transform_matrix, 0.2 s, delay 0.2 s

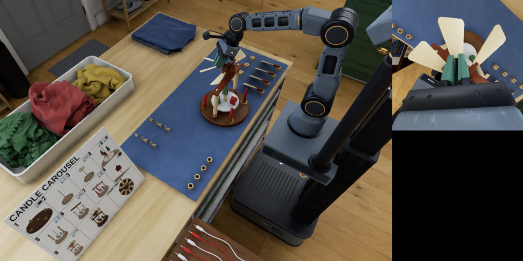R 481 83 315, 26 28 -92, 70 -71 -2, 7. Base. Camera 66 910 1083, 32 -50 -81, -84 -54 0
matrix: 0.666 0.699 0.259 0.481 0.639 -0.714 0.284 0.083 0.384 -0.024 -0.923 0.315; gripper: 0.007
base: 0.000 0.000 0.000

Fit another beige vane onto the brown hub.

matrix: 0.611 0.696 0.376 0.475 0.575 -0.717 0.393 0.077 0.543 -0.024 -0.839 0.316; gripper: 0.000
